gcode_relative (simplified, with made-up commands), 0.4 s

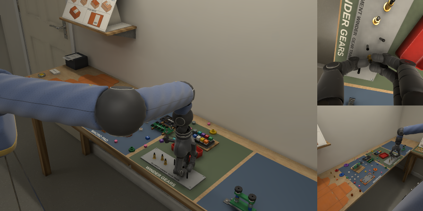R 764 -419 815, 8 -2 -100, 80 60 6, 1, tips 0 -14 158, 15 11 160, -15 9 159. Base. Camera 224 -1320 1699, 37 79 -49, 91 -42 1

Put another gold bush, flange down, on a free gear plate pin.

G91 G1 X0.0 Y0.0 Z0.0 A0.0 B0.0 C0.0 S9.9
M100 (thumb) 0.0 -7.0 1.1
M100 (index) 0.0 7.7 1.5
M100 (middle) 0.0 4.9 0.0
